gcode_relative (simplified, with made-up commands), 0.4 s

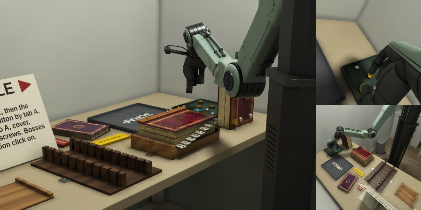R 758 78 87, 2 1 -100, 95 -30 1, 15, tips 22 32 129, 23 81 130, 8 52 90, -13 49 80. Base. Camera -1068 545 535, 95 -18 -26, -18 -98 1

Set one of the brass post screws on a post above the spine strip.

G91 G1 X23.2 Y-61.6 Z-18.9 A0.1 B0.9 C-23.1 S15.7
